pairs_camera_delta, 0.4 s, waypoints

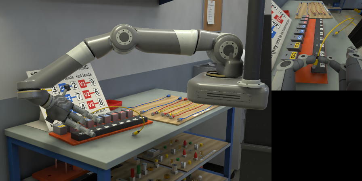R -234 132 1477, 56 48 67, 70 15 -70, 4, tips 0 -15 158, 30 105 172, 0 13 160, -30 108 171. Base. Camera 506, 1 -98 -20

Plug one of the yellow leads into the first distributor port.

position x=+15 y=-4 z=+12 rotation rx=+0.0 ry=+0.1 rz=+0.0 grip=-4 thumb thumb_x=+0 thumb_y=+5 thumb_z=-2 index index_x=+0 index_y=+2 index_z=-2 middle middle_x=+0 middle_y=-8 middle_z=-4 ring ring_x=+0 ring_y=+0 ring_z=+0 | base forward=+0 left=+0 turn_left=+0.0
